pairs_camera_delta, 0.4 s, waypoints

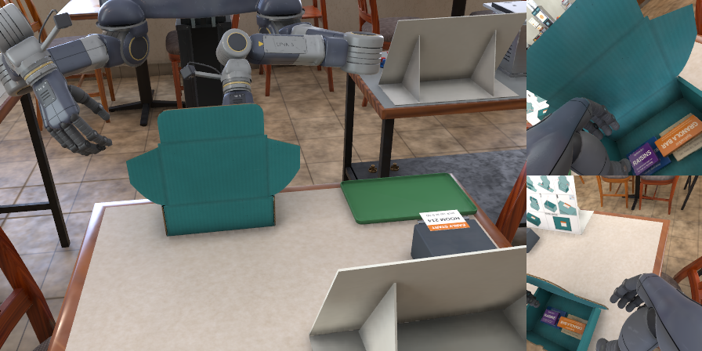R -303 -89 1017, 56 41 72, 16 80 -58, 54, tips 15 12 124, 21 81 125, 4 81 125, -12 82 122, -27 84 109. L -60 -39 1154, 4 89 45, -11 -45 89, 44, tips 15 -17 125, 21 -76 126, 4 -76 125, -13 -77 122, -28 -79 109. Base. Camera 1428, -4 -87 -50

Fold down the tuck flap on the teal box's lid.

R: position x=+0 y=+0 z=+0 rotation rx=+0.0 ry=+0.0 rz=+0.1 grip=-1 thumb thumb_x=-1 thumb_y=+1 thumb_z=+0 index index_x=+0 index_y=+0 index_z=+0 middle middle_x=+0 middle_y=+0 middle_z=+0 ring ring_x=+0 ring_y=+0 ring_z=-1 little little_x=+0 little_y=+0 little_z=+0 | L: position x=-2 y=-123 z=-97 rotation rx=-12.9 ry=+3.0 rz=+0.3 thumb thumb_x=+0 thumb_y=+1 thumb_z=+0 middle middle_x=+0 middle_y=+1 middle_z=+0 ring ring_x=+0 ring_y=+0 ring_z=+0 little little_x=+0 little_y=+0 little_z=+0 | base forward=+0 left=+0 turn_left=+0.0
